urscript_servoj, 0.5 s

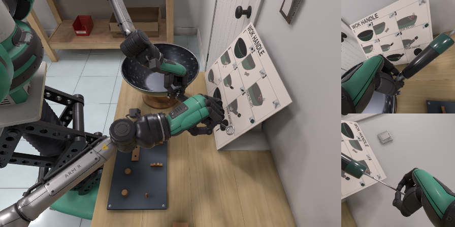R joints -22 65 16 125 -14 -26 52, 531 -371 265, 79 -26 -56, 62 36 70, 0, tips 18 37 105, 19 52 108, 7 45 63, -10 42 56, -22 42 51. L joints 105 -1 -114 86 61 -62 112, 499 -154 154, 3 -21 -98, -99 -11 -1, 0, tips 16 -36 123, 17 -55 125, 7 -45 63, -11 -43 56, -22 -42 51. Torso joints 303. Base. Camera 341 -603 646, 17 60 -78, 96 -29 -1
servoj([-0.3759, 1.1413, 0.2763, 2.1891, -0.2403, -0.4498, 0.9100]) # right
rq_move(255) # right
set_thumb([0.018, 0.037, 0.105]) # right
set_index([0.019, 0.052, 0.108]) # right
set_middle([0.007, 0.045, 0.063]) # right
set_ring([-0.010, 0.042, 0.056]) # right
set_little([-0.022, 0.042, 0.051]) # right
servoj([1.8409, -0.0186, -1.9887, 1.5085, 1.0658, -1.0781, 1.9504]) # left
rq_move(255) # left
set_thumb([0.016, -0.036, 0.123]) # left
set_index([0.017, -0.055, 0.125]) # left
set_middle([0.007, -0.045, 0.063]) # left
set_ring([-0.011, -0.043, 0.056]) # left
set_little([-0.022, -0.042, 0.051]) # left
set_torso([0.303])
set_base([0.000, 0.000, 0.0000])

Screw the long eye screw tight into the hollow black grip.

servoj([-0.3446, 1.1228, 0.2265, 2.2036, -0.2667, -0.4733, 0.9070]) # right
set_thumb([0.018, 0.043, 0.103]) # right
set_index([0.020, 0.046, 0.104]) # right
set_ring([-0.011, 0.042, 0.056]) # right
servoj([1.8410, -0.0147, -1.9851, 1.5078, 1.0744, -1.0748, 1.9403]) # left
set_thumb([0.021, -0.071, 0.104]) # left
set_index([0.022, -0.024, 0.108]) # left
set_middle([0.006, -0.045, 0.063]) # left
set_ring([-0.010, -0.043, 0.056]) # left
set_little([-0.021, -0.041, 0.051]) # left
set_base([0.000, 0.000, -0.0001])
